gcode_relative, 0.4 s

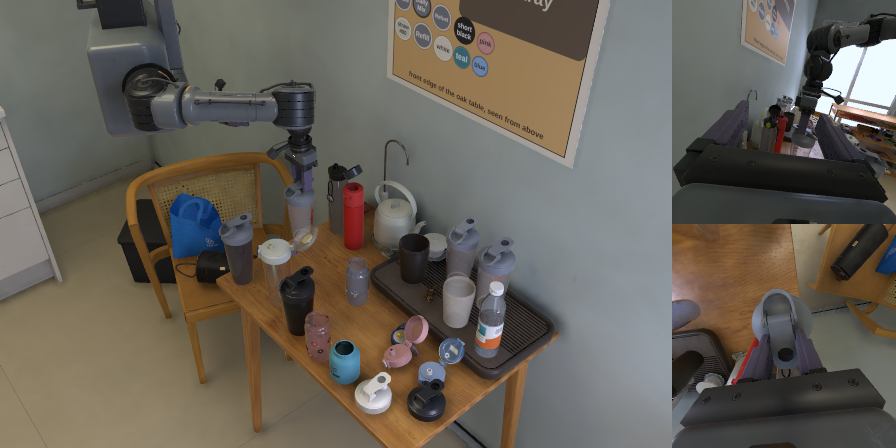R 412 -93 237, 0 0 -100, -45 89 0, 34. L 311 147 352, 70 -70 18, -71 -71 0, 94. Base. Camera 170 -1763 1410, 16 77 -62, 98 -21 -2

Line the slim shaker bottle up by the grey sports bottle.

T1 G91 G1 X2.1 Y21.7 Z-23.1 A0.0 B0.3 C0.5 S0.4
